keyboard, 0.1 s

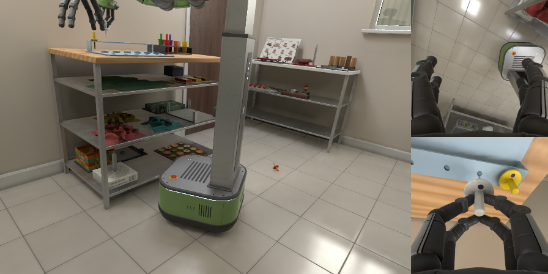R -593 -55 1626, -29 94 17, -51 0 -86, 10, tips 18 -13 147, 18 13 147, -18 6 144, -18 -8 144. L -416 -24 955, 0 100 0, 29 0 96, 126, tips 18 74 147, 18 -74 147, -18 -74 147, -18 74 147. Base. Camera 962, 2 34 94, 100 -7 0

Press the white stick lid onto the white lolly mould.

R> d8 r6 w12 x10
